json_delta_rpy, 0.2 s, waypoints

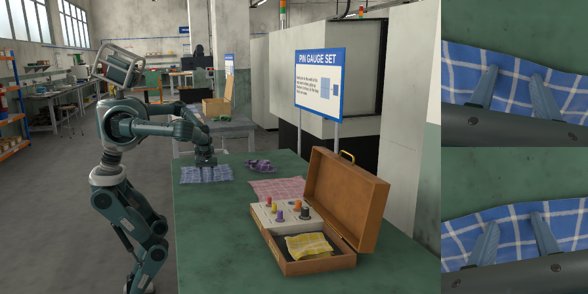R 431 -130 15, 0 1 -100, -100 6 0, 41. L 449 104 15, 1 1 -100, 100 -6 1, 41. Base. Camera 260 -1810 634, 14 96 -26, 99 -16 -5

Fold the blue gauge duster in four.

{"right": {"position": {"x": 0.0, "y": 0.0, "z": -3.0}}, "left": {"position": {"x": 0.0, "y": 0.0, "z": -3.0}}, "base": {"forward": 0.0, "left": -0.1, "turn_left": 0.0}}
